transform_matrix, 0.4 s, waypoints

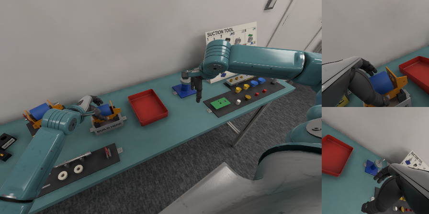R 408 -407 181, -12 1 -99, 85 -52 -11, 71, tips 15 4 124, 21 90 126, 4 89 125. L 599 -50 109, 14 -47 -87, -97 10 -21, 72, tips 15 -3 125, 21 -90 126, 4 -90 125. Base. Head -33 48. Camera 111 -43 585, 57 -36 -74, -54 -84 0
right matrix: 0.521 0.845 -0.118 0.408 0.852 -0.524 0.014 -0.407 -0.050 -0.107 -0.993 0.181; gripper: 0.071; thumb: 0.015 0.004 0.124; index: 0.021 0.090 0.126; middle: 0.004 0.089 0.125
left matrix: -0.186 -0.973 0.139 0.599 -0.879 0.102 -0.466 -0.050 0.439 -0.209 -0.874 0.109; gripper: 0.072; thumb: 0.015 -0.003 0.125; index: 0.021 -0.090 0.126; middle: 0.004 -0.090 0.125
base: 0.000 0.000 0.000
head: -0.572 0.833

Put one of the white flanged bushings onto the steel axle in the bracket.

right middle: 0.004 0.090 0.125
left matrix: -0.186 -0.973 0.139 0.597 -0.879 0.102 -0.466 -0.043 0.439 -0.209 -0.874 0.120; gripper: 0.073
head: -0.570 0.833
